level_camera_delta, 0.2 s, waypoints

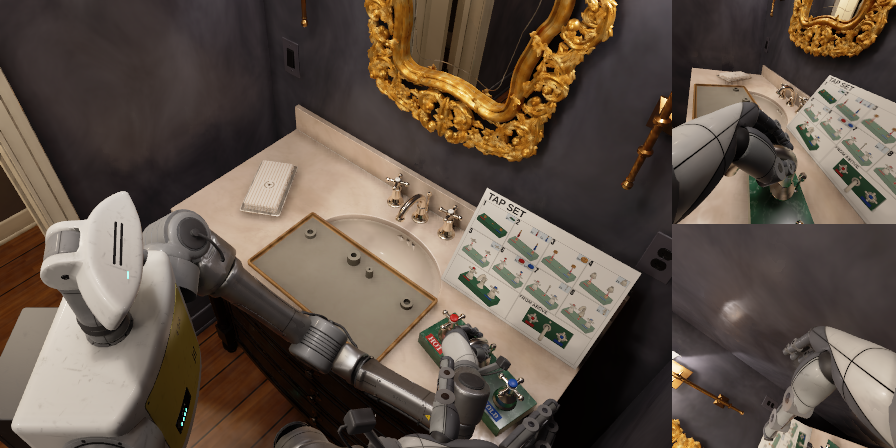R 183 601 287, 50 13 85, 86 3 -51, 104, tips 9 -10 133, 25 112 135, 7 113 135, -11 113 131. L 323 1108 638, 63 65 43, 53 3 -84, 13, tips 16 -36 133, 25 -64 135, 7 -66 136, -11 -60 132. Base. Camera 1288, 0 74 67, 100 1 0

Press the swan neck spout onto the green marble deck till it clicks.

R500500500500500500500 L499502500500499500487t499478492i499508497m499515493
